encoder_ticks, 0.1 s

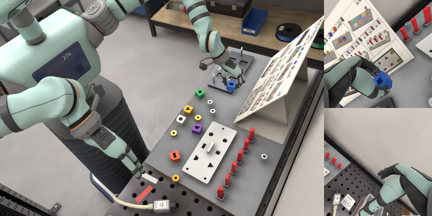R joints 119 59 -92 102 -119 83 -133, 524 -110 367, 0 0 -100, 100 0 0, 81, tips 13 -10 103, 18 89 104, 3 89 105. L joints 98 85 -124 104 66 -38 89, 496 415 118, -3 -4 -100, -96 -27 5, 29, tips 13 -17 104, 17 -59 105, 3 -59 105. Torso joints 310. Base. Camera 823 -190 866, -51 38 -78, 75 64 -18
3397,2718,1001,3206,688,2994,534,81,13,-10,103,18,89,104,3,89,105,3163,3020,642,3235,2803,1617,3060,29,13,-17,104,17,-59,105,3,-59,105,310,0,0,2048

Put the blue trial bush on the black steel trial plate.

3399,2718,1001,3204,690,2996,532,81,13,-10,103,18,89,104,3,89,105,3137,3091,646,3192,2922,1708,2806,14,14,-33,100,17,-48,102,4,-53,103,308,0,0,2048
